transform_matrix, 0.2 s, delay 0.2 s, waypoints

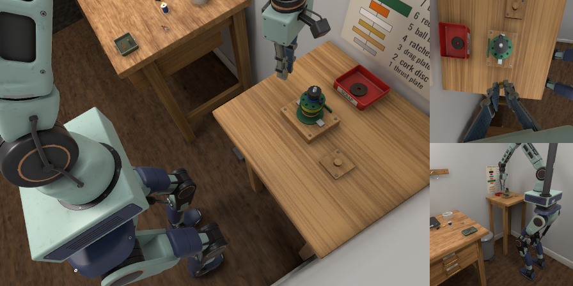R 541 12 949, 0 0 -100, -93 -38 0, 14. Base. Camera 246 -355 1479, 8 48 -87, 85 -49 -19
matrix: 0.375 -0.927 0.001 0.541 -0.927 -0.375 0.002 0.012 -0.002 -0.002 -1.000 0.949; gripper: 0.014
base: 0.000 0.000 0.000

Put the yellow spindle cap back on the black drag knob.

matrix: 0.366 -0.930 -0.007 0.550 -0.931 -0.366 0.001 -0.051 -0.004 0.006 -1.000 0.999; gripper: 0.000
